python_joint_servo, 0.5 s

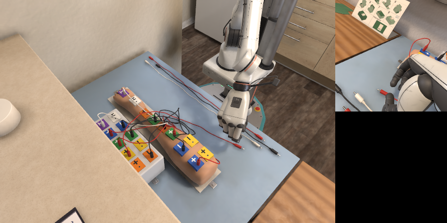R joints -38 1 126 -14 15 31, 479 366 63, -5 24 -97, 96 29 2, 8, tips 24 45 154, 25 88 157, 9 62 105, -14 57 94, -30 55 85. Torso joints 361. Base. Camera 1013 553 860, -39 -48 -79, -74 67 -3
arm.servo_j([-0.666, 0.015, 2.200, -0.247, 0.264, 0.548])
arm.gripper.move(0.008)
arm.move_thumb(0.024, 0.045, 0.154)
arm.move_index(0.025, 0.088, 0.157)
arm.move_middle(0.009, 0.062, 0.105)
arm.move_ring(-0.014, 0.057, 0.094)
arm.move_little(-0.030, 0.055, 0.085)
torso.move(0.361)
base.move(0.000, 0.000, 0.000)

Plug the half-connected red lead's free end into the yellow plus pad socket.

arm.servo_j([-0.673, 0.057, 2.202, -0.283, 0.273, 0.635])
arm.move_thumb(0.024, 0.046, 0.154)
arm.move_index(0.025, 0.087, 0.156)
